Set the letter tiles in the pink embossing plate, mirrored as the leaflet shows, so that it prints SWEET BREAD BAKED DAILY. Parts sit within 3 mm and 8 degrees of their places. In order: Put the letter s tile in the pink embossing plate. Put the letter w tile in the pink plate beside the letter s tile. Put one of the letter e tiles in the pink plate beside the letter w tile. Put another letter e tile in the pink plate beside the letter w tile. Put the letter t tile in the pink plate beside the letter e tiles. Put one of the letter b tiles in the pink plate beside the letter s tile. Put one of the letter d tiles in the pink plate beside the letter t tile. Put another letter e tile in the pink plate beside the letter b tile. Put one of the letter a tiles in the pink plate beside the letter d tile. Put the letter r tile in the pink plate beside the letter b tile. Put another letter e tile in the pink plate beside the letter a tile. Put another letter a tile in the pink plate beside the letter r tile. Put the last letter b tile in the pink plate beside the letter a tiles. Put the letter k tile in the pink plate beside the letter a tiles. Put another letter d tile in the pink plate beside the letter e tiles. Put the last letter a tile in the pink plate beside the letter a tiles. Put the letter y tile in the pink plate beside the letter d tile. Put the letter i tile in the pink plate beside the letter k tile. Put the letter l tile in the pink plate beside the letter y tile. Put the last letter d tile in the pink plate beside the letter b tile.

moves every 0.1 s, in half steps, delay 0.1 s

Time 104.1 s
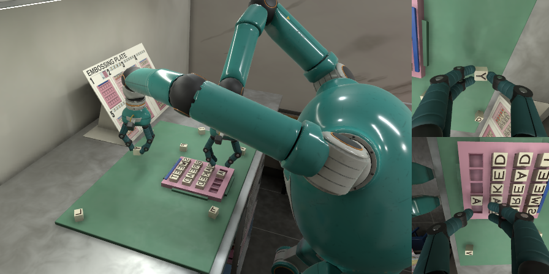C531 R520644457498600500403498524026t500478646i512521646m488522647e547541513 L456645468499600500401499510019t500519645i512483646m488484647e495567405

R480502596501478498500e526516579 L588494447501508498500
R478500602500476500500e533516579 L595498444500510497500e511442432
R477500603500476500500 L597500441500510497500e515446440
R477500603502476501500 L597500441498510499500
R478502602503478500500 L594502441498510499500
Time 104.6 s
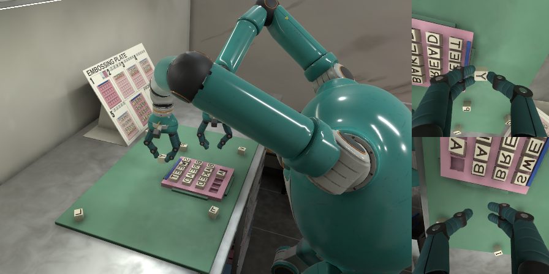C531 R514644480499600499400499505027t500477646i512521646m488521647e553545530 L478644455499600501402499518019t500519645i512483646m488484647e497554389

R477502603501478498500 L594502441500510497500
R478506602501476498500e533524550 L594504441500510497500
R479510597503476500500 L590506444498510499500
R479510593502478501500 L587504446498510499500
R483512581500480500500 L576506453500508497500
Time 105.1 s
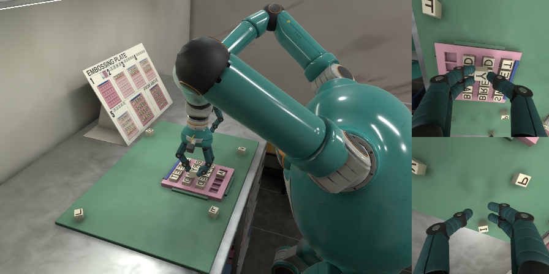C531 R508646509500600500402500482026t500477646i512521646m488521647e564554548 L506644438499600500404499527019t500519645i512483646m488484647e503544375

R488510560501482498500 L554504467500506497500e503500478
R490508535501488498500 L531504480498504499500e494510481
R495504514500494500500 L511502491500502500500
L504502498
R501500498502500501500
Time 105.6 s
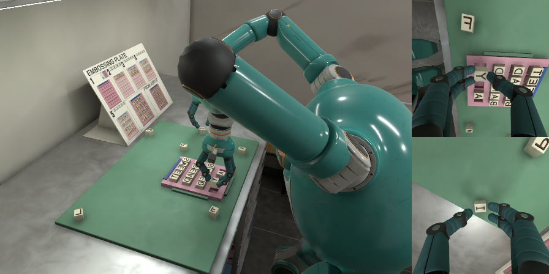C531 R505647520500600499404500471026t500477646i512521646m488521647e566557551 L516645431500600500405499531019t500519645i512483646m488484647e503544371

hold
R500500500
R500506500t500497500i500503500m500503500 L500504500498502499500
R500514500 L500514500498504499500
R500520500i500503500 L500520500498504499500
